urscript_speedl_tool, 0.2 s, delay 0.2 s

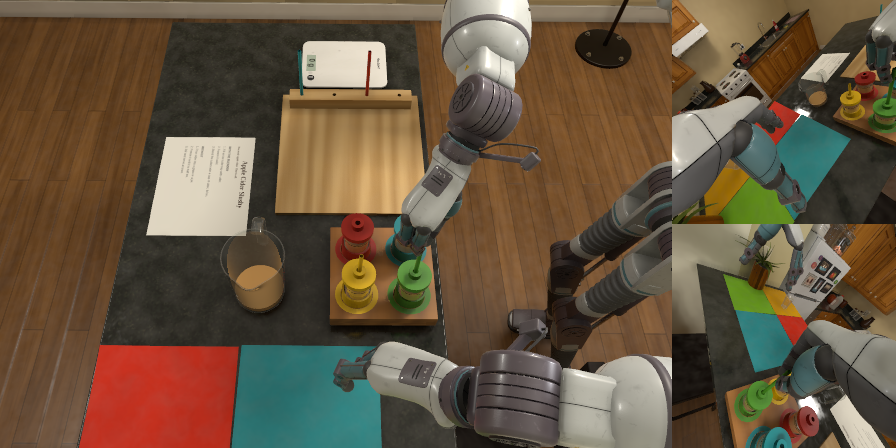R 153 886 532, -4 100 -4, -71 -6 -71, 0, tips 21 47 154, 24 70 156, 9 54 85. L 94 829 252, 1 100 1, 90 0 -43, 119, tips 21 14 152, 30 -130 154, 6 -130 154. Base. Camera 1125, 1 84 54, 100 -1 0

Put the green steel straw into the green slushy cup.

speedl(in_tool([0.001, -0.010, 0.115, 0.00, 0.00, 0.00]), a=5) # right
rq_move(255) # right
set_thumb([0.000, 0.000, 0.000]) # right
set_index([0.000, 0.000, 0.000]) # right
set_middle([0.000, 0.000, 0.000]) # right
speedl(in_tool([0.000, 0.000, 0.000, 0.00, 0.00, 0.00]), a=5) # left
rq_move(0) # left
set_thumb([0.000, 0.000, 0.000]) # left
set_index([0.000, 0.000, 0.000]) # left
set_middle([0.000, 0.000, 0.000]) # left
set_base([0.000, 0.000, 0.00])
